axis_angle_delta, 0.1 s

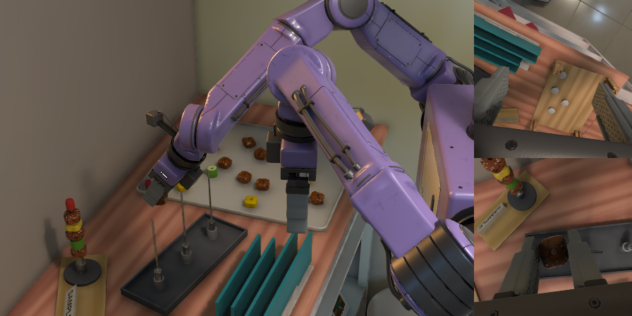R 618 -85 222, 49 -23 -84, -41 -91 1, 34. L 342 165 402, 0 0 -100, 0 100 0, 94. Base. Camera 313 1070 1089, 11 -82 -56, -99 -11 -3

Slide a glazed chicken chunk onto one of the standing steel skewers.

right position: 0.9 3.2 -0.4; rotation: 0.04 -0.21 0.98 2.5; gripper: 3.1
left position: 0.0 -0.1 0.0
base: 0.0 0.0 0.0
